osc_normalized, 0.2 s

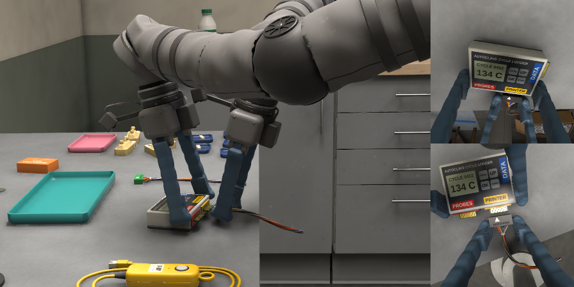R 524 22 23, 28 -1 -96, -4 -100 0, 33. L 576 43 31, -26 1 -97, -4 -100 0, 99. Camera 263 1030 367, 26 -94 -23, -97 -26 -3

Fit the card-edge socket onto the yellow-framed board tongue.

[0.014, 0.001, 0.000, 0.000, 0.000, 0.000, 0.67, 0.000, 0.000, 0.000, 0.000, 0.000, 0.000, -0.42]
